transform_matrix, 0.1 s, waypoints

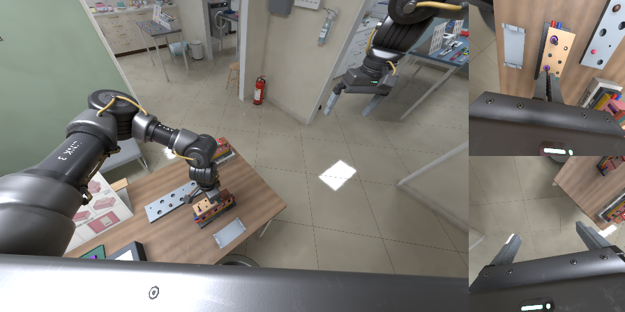R 560 -337 1315, 0 0 -100, 0 100 0, 110. L 395 112 987, 0 0 -100, 79 61 0, 5. Base. Camera 126 3 1616, 62 3 -78, 4 -100 0
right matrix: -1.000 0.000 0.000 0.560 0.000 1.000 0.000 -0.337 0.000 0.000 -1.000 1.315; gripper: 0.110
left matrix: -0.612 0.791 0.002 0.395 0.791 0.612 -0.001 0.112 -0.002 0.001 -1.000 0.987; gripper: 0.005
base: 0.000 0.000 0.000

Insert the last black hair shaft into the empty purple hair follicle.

right matrix: -1.000 0.000 0.000 0.561 0.000 1.000 0.000 -0.337 0.000 0.000 -1.000 1.316
left matrix: -0.607 0.795 0.001 0.394 0.795 0.607 -0.003 0.112 -0.003 -0.001 -1.000 0.985; gripper: 0.000
